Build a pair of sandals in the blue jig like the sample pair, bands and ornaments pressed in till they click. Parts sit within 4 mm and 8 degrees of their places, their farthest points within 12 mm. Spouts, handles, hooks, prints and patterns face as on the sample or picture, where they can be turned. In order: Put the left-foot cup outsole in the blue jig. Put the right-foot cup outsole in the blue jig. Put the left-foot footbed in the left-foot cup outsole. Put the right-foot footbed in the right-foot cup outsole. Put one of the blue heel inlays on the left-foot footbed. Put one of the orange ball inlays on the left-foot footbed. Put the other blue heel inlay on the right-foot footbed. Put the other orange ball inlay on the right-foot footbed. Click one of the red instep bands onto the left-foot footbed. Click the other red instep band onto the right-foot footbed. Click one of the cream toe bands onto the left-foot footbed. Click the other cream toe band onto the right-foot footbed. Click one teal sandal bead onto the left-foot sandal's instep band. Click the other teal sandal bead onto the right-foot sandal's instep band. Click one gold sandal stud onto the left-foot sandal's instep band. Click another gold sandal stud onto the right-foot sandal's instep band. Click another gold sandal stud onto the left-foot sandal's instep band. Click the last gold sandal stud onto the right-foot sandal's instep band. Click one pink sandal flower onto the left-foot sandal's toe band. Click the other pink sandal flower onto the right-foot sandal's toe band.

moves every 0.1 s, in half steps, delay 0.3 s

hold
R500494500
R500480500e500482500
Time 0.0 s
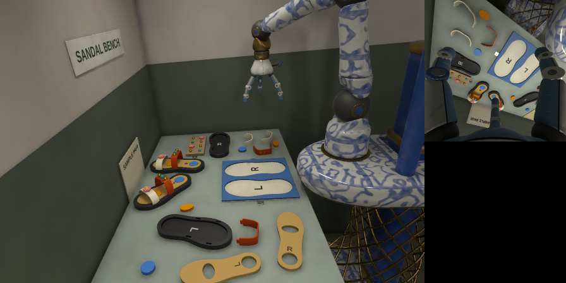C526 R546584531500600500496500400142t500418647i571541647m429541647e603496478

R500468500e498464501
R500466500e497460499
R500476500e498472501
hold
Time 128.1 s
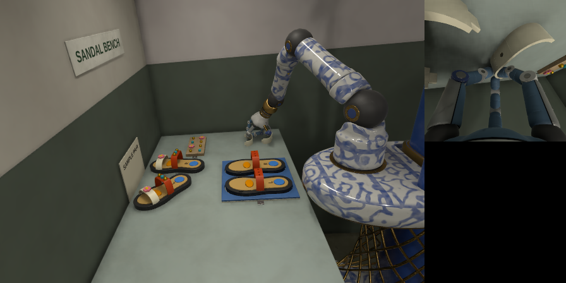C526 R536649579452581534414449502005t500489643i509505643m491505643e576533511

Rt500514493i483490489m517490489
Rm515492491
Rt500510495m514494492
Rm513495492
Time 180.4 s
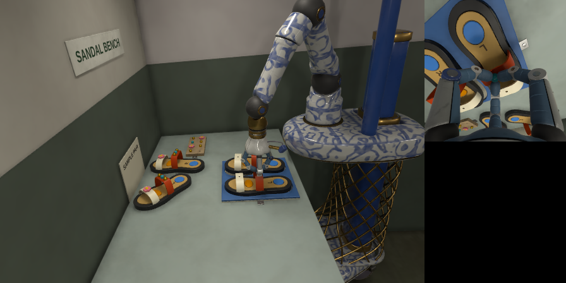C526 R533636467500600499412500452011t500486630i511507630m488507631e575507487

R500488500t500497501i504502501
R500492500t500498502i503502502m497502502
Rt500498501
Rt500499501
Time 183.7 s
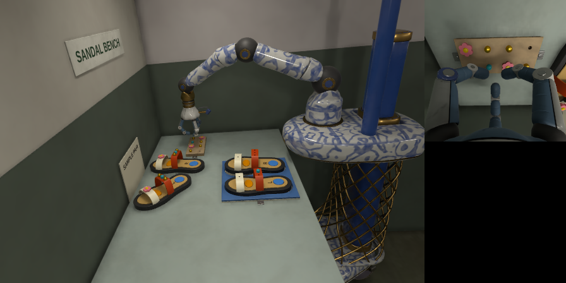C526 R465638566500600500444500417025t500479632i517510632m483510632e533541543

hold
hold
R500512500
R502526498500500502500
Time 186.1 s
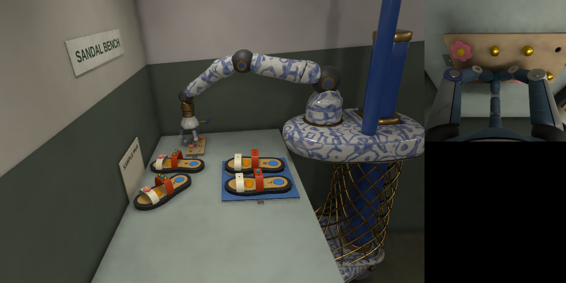C526 R462651570499600500446499416009t500487632i511507632m490506632e530551545

R500488500
R502476498
R516462486i496496497
R532458469
R552462451t500503498m503498497
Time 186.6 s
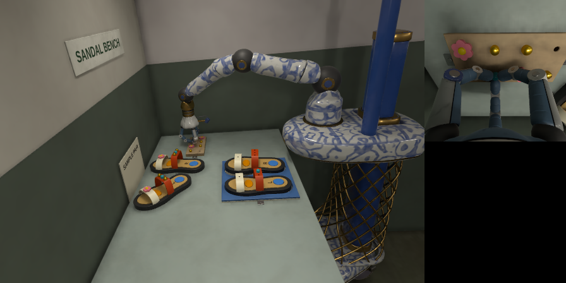C526 R462651570499600500446499416009t500487632i511507632m490506632e530550545

R566470437
R573476430m503498498
R575480429500498498500
R575482429e540438452
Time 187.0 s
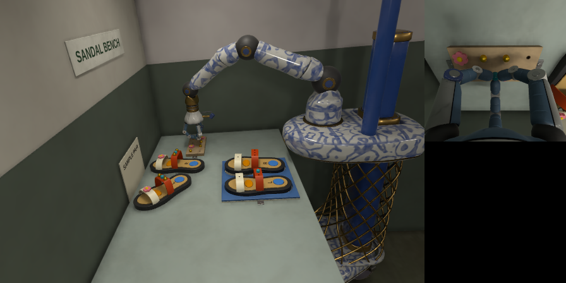C526 R470642562498600500446499416009t500487632i511507632m490506632e534537541

R575484429
R573484430
R573484430
R573482430
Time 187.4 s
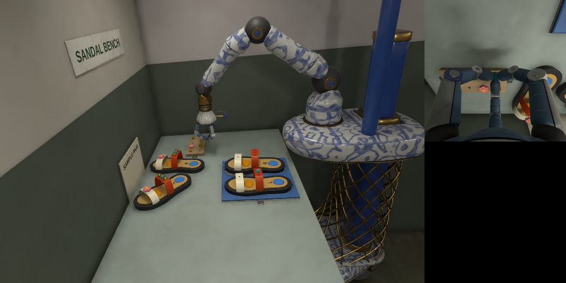C526 R486638547498600500446499416009t500487632i511507632m490506632e543521531

R573482428
R573484430
R575484429
R573484430500498498500
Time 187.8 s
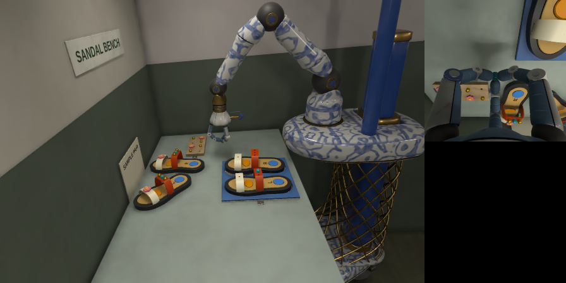C526 R500635534498600500447499415009t500487632i511507632m490506632e553510523

R573484430
R573488430
R570492432
R555506446
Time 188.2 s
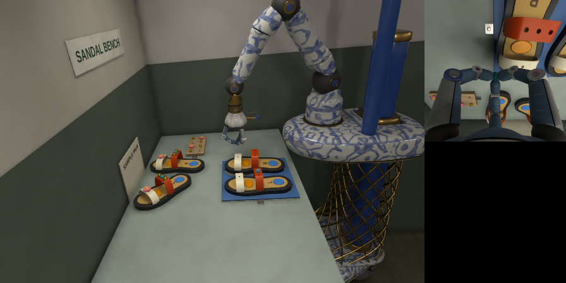C526 R517631518498600500447499415009t500487632i511507632m490506632e565502516

R539516462
R520514481
hold
hold
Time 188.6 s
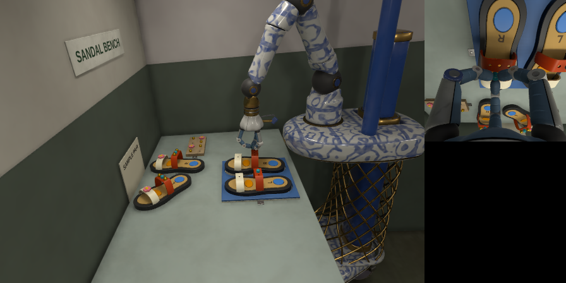C526 R531630504499600500447500415009t500487632i511507632m490506632e574498511

hold
R497504496
R496508497498502498500
R496512499
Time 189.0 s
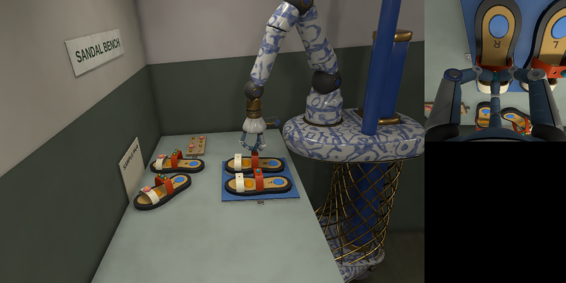C526 R534632502499600500447500415009t500487632i511507632m490506632e574499510

R498514500
hold
hold
Rt500505498i494495497m504497498
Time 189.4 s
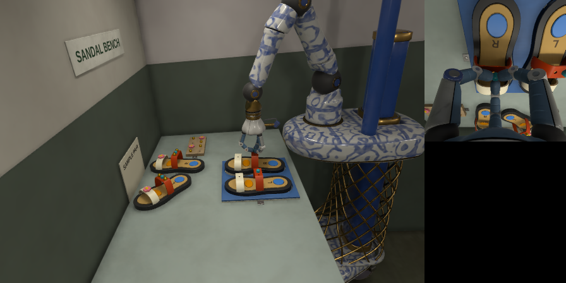C526 R533633501500600499447499415009t500487632i511507632m490506632e572500510

hold
Rt500506498i493494496m506496497
R500502500
R500496500
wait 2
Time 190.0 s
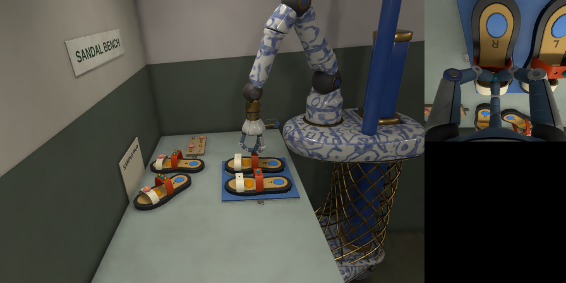C526 R533634501500600499447499415009t500487631i511507631m490506631e572500509

hold
hold
R498504502
R498508502
R498514502
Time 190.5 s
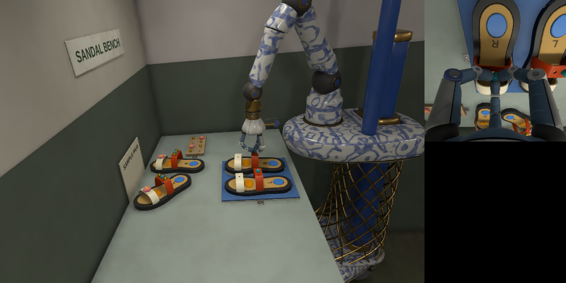C526 R533633501500600499447499415009t500487632i511506632m490505632e572499510

hold
hold
R500502500t500506497i491495495m507496495
R500496500
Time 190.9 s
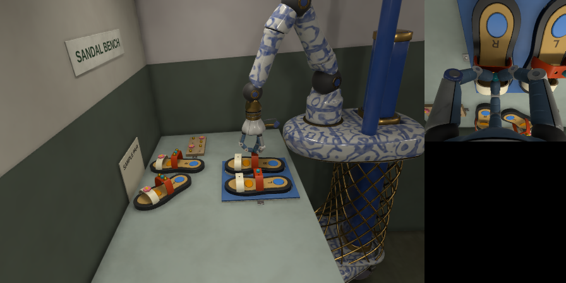C526 R533634501500600499447499415009t500487632i512506632m491506631e572500510

R500496502
hold
R500498500
hold
hold
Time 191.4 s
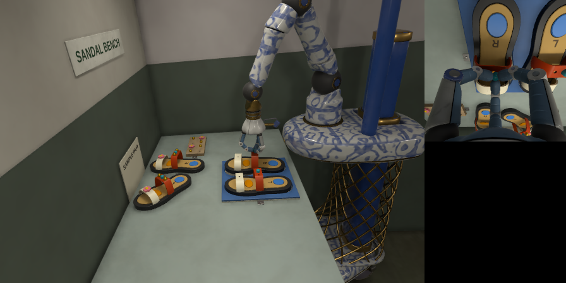C526 R533633501500600499447499415009t500487632i511507632m491506632e572499510

R498500500
R498502500t500504498i494496497m505497497
R500508500
R500512500t500504497i494496496
R500512500t500505497i493496495m506496496
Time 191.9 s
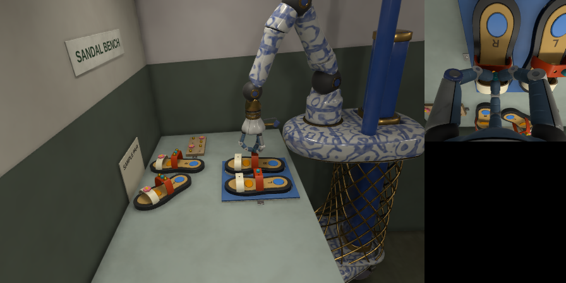C526 R533633501500600499447499415009t500487632i511507632m491506632e572499510

Ri492495495m507496495
Rt500506498
hold
hold
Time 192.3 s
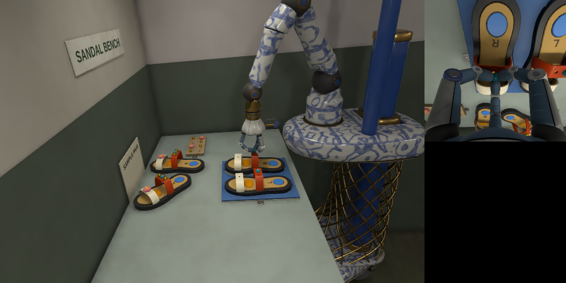C526 R533634501500600499447499415009t500487631i511507631m490506631e572500510

R500502500
R500496500
hold
hold
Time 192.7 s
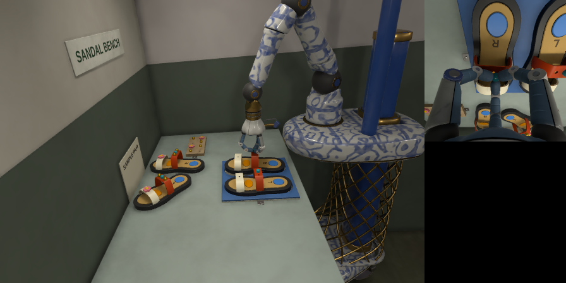C526 R533634501500600499447499415009t500487631i511507631m490506631e572500510

Rt500504497i495496496m505497497
Ri494495496
hold
R500502502
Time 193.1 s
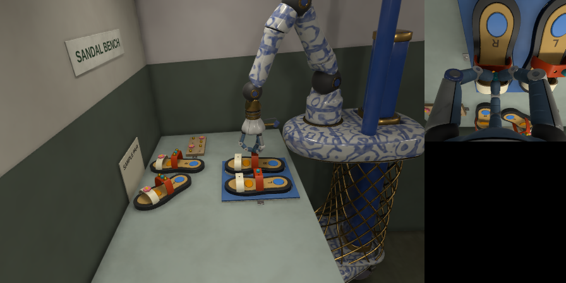C526 R533633501500600499447499415009t500488632i511507632m490506632e572499510

R500504502
R500510502m506496496
R500514502t500505497i493495495
R500514502i492494495m507495495
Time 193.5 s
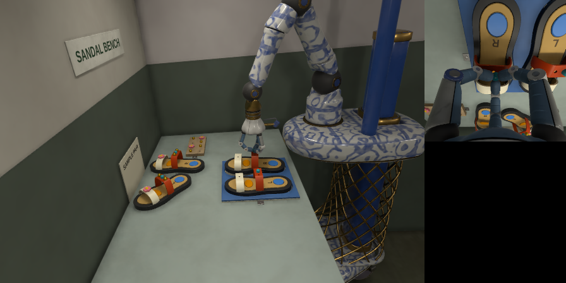C526 R533633501500600499447499415009t500488632i511507632m490506632e572499510

Rm507495496
hold
hold
R500504502
R500498502
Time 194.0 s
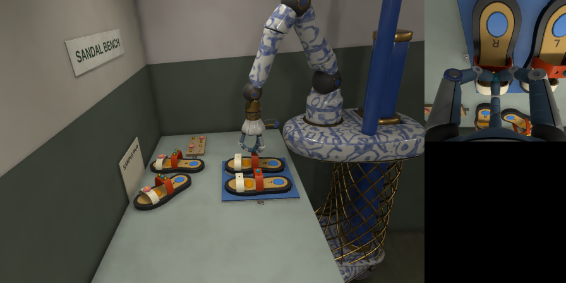C526 R533634501500600499447499415009t500488631i512507631m490506631e571500510

hold
hold
R500502500
hold
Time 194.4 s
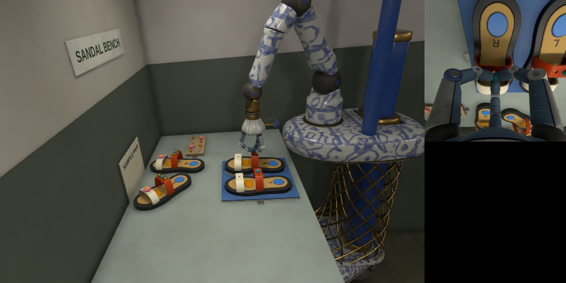C526 R533633502500600499447499415009t500487632i512506632m490506632e572500510

hold
hold
R500506500
R502512500
R502516502
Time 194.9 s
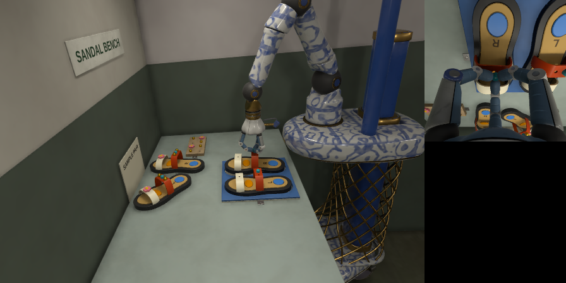C526 R533633502500600499447499415009t500487632i512506632m490505632e572500510

R500516502
hold
hold
R500506502500500500500
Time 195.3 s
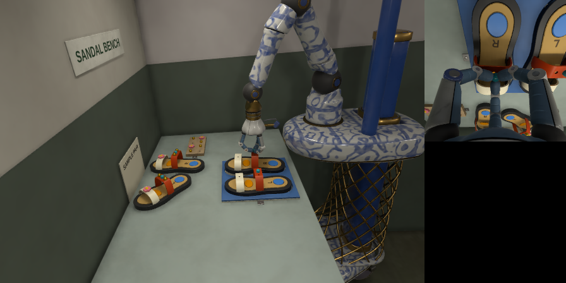C526 R533634501500600499447499415009t500487631i512506631m490506631e571500510

R500500502
R500500502
hold
hold
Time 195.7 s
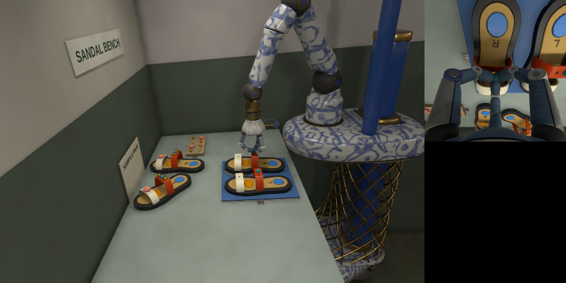C526 R533634501500600499447499415009t500487631i512506631m490506631e572500510

R500498500
R500494500
R502494502502504502500
R504498501506508503500t500504497i494497496m505498496
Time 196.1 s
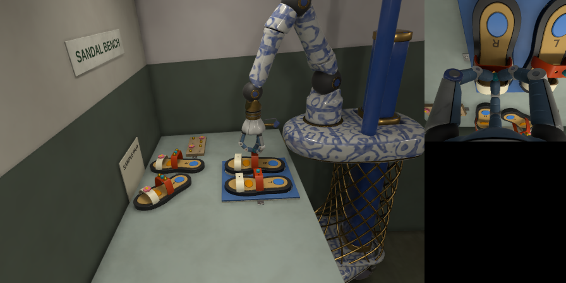C526 R533633502500600499447499415009t500487632i512506632m490506632e572500510

R504500501508512503500
R502502502510512501500
R502508502
R500512502
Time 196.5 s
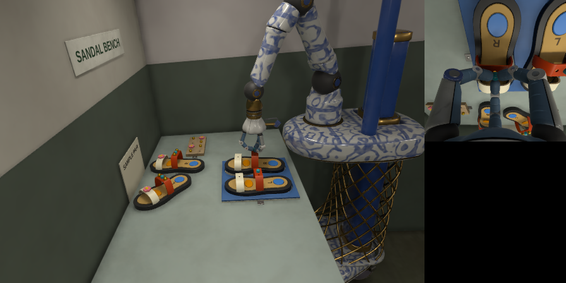C526 R534632502498600502443501418009t500487632i511506632m490505632e574499509

R500508502
hold
hold
R500510502t500506497i492495495m507496495
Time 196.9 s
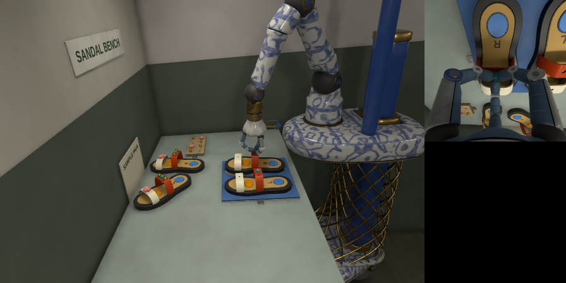C526 R534634502499600506440504420009t500487632i511507632m490506632e574500505

R500520502t500509494i488492490m512493491
R500524502t500511493i485491488m514492489
R502530502t500512492i483490487m516490487
R502530502t500513492i482489487m518490486
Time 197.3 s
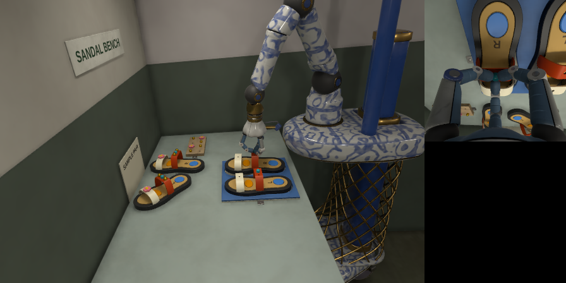C526 R534635502498600506440503420009t500488631i511507632m490506631e573501505

R500524502
R502512500m518489488e496508488
R502500500
R502498500
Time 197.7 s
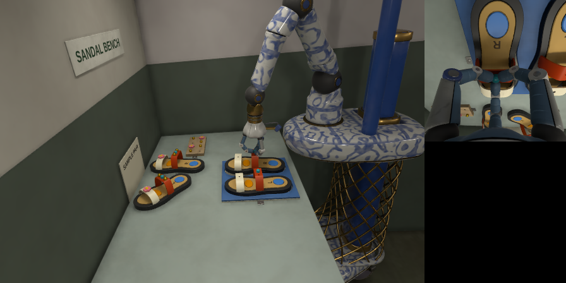C526 R534636502498600505440503420010t500488629i512507630m490506630e571501505

hold
Rt500514491i481489485m518490485
hold
hold
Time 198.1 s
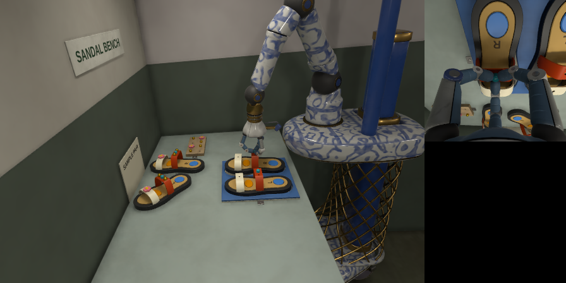C526 R534635502498600506440503420009t500488632i511507632m490506632e573501504

R502498500
R502496500
R500496500498498500500t500512491i483490486m516490486
R498496500494494499500t500510492i485491488m514492488
R498498500494492499500t500512491i484490486m515491486
R498498500494494499500t500513490i482489484m517490484
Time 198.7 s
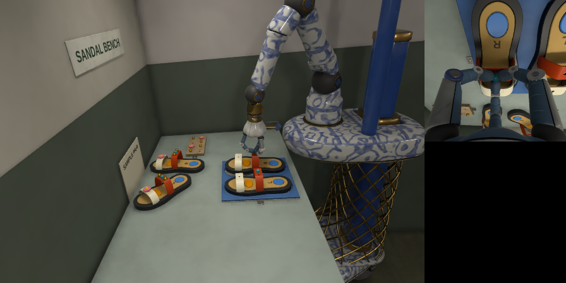C526 R534635502499600506440504420008t500488632i511507633m490506632e573501504

R500498500494494499500t500514489i481489483m518490483
R500498500494492499500
hold
hold
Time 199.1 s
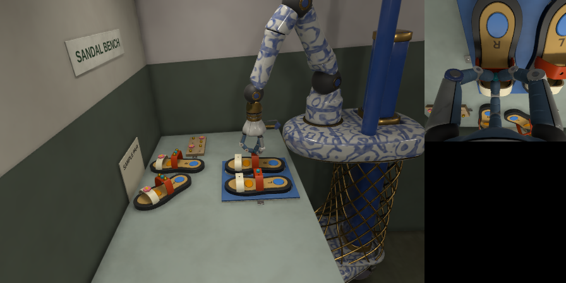C526 R534635502499600501443501418008t500488632i511507633m490506632e572500507

R500498500498500500500
hold
hold
hold
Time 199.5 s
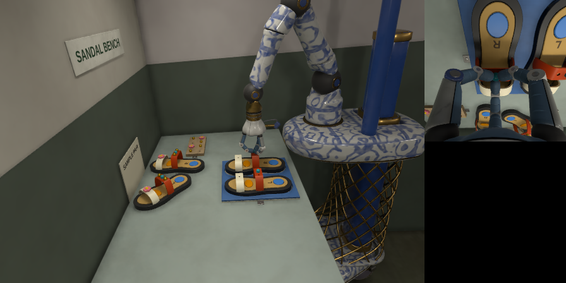C526 R534635502500600499446499416008t500488632i511507633m490506632e571500510

hold
hold
R500500500500498500500
R500502500498496500500
R500504500
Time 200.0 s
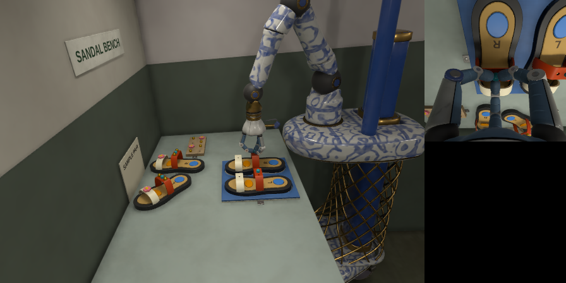C526 R534635502500600498446498416008t500488632i511507633m490506632e571500510

R500504500
R500506500
R500506500t500512491i483489485m516491485
R500506500t500510493i486490488m514492488
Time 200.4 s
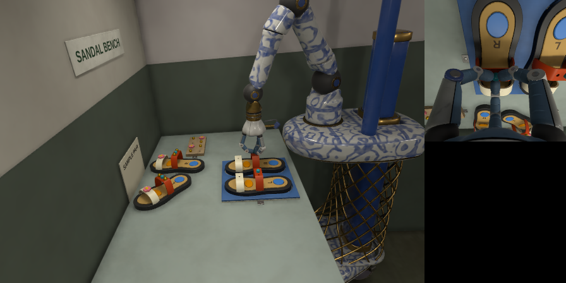C526 R534635502500600497448497415008t500488632i511507633m490506632e570500511

R500504500t500511491i484489486m516491486
Rt500513490i482489484m517490484
Rt500514490i482488484m518490484
Rt500511492i486491488m514492488
Rt500504498i495497497m505497497
Rt500499500i500500501m499500500
Rt500498500i501501500m499501500
Rt500497500i502501500m498501500
Rt500497500i502501500m498501500
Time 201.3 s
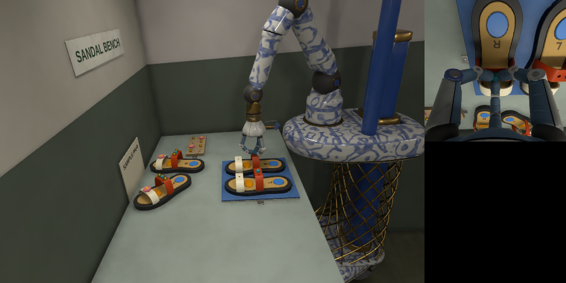C526 R534636502500600497448497415010t500487632i512507632m490506632e570501511

Rt500494500i505503500m494504500
Rt500494501i507504501m493504501
Rt500494501
Rt500495502i504502501
hold
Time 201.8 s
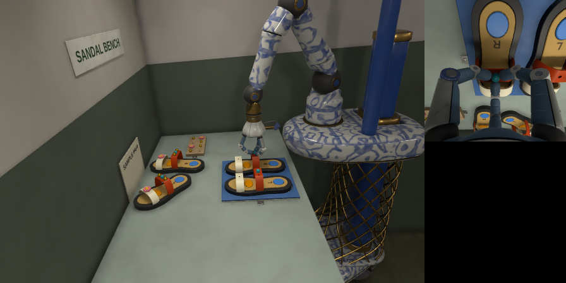C526 R534636502500600497448497415018t500483631i515509632m486508632e569501511

Rt500496502
R502500500
R502494502
R502490502i500499500
R500492500t500501500i499499500
